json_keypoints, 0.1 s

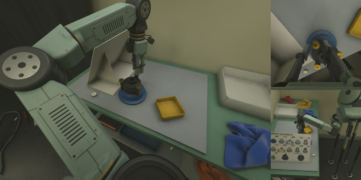R 674 160 152, 0 0 -100, -67 -75 0, 34. Base. Head 18 45. Camera 233 25 458, 67 22 -71, 31 -95 0
{"arm": {"points": [674.3, 160.1, 271.6, 692.1, 180.6, 151.6, 655.8, 140.0, 151.6]}, "base": [0.0, 0.0, 0.000], "head": [0.314, 0.786]}

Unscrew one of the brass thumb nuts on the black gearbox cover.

{"arm": {"points": [674.3, 160.1, 265.6, 692.3, 180.4, 145.6, 655.7, 140.2, 145.6]}, "base": [0.0, 0.2, 0.000], "head": [0.313, 0.786]}
